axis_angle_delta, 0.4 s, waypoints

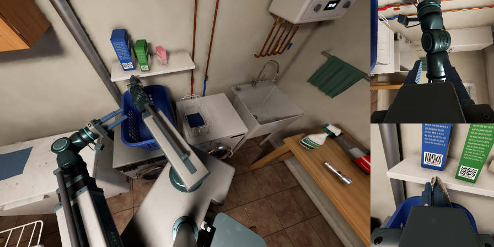R 615 -481 534, 80 -58 -18, -58 -81 1, 3. L 431 -232 567, -24 -97 -4, 0 -4 100, 40. Camera -3 -63 1026, 28 -49 -83, -87 -50 0

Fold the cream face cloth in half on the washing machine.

right position: 0.0 0.0 0.0; rotation: -0.56 -0.83 0.08 0.1; gripper: 0.6
left position: 0.0 0.0 0.1
